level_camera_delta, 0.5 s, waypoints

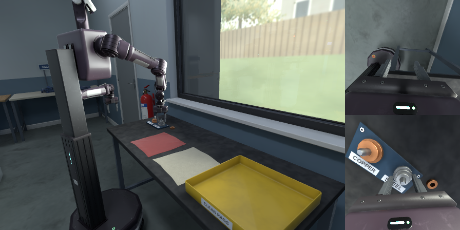R -115 477 1472, -1 100 0, 98 0 -20, 52. L -562 423 1658, 0 100 0, 83 0 55, 64. Base. Camera 526, -1 28 96, 100 5 0

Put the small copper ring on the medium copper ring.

R511461492500500500503 B500500500
